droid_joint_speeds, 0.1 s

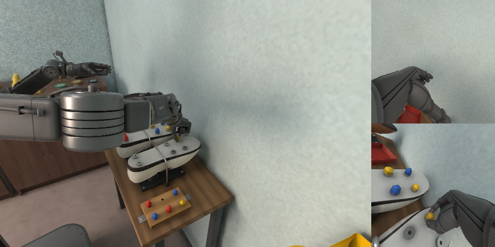R joints 95 48 -115 88 76 -36 30, 612 -226 134, -2 -1 -100, 93 36 -2, 3, tips 11 28 103, 15 51 105, 6 37 56, -8 34 51, -17 33 46. L joints -4 38 4 134 38 -37 96, 497 202 301, 51 -85 -9, -86 -52 2, 81, tips 13 10 103, 18 -89 104, 3 -89 105, -11 -90 102, -24 -88 86. Torso joints 752. Base. Camera 238 -736 592, 53 66 -53, 79 -61 3

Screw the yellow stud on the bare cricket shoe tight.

[-0.12, -0.38, 0.16, 0.07, -0.67, -1.48, 2.33, 1.00, 0.006, -0.003, 0.010, 0.000, 0.000, 0.000, 0.000, 0.000, -0.015, 0.000, -0.001, -0.009, 0.000, 0.000, 0.000, 0.00, 0.00, 0.00, 0.00, 0.00, 0.00, 0.00, 0.00, 0.000, 0.000, 0.000, 0.000, 0.000, 0.000, 0.000, 0.000, 0.000, 0.000, 0.000, 0.000, 0.000, 0.000, 0.000, 0.000, 0.000, 0.000, 0.00]
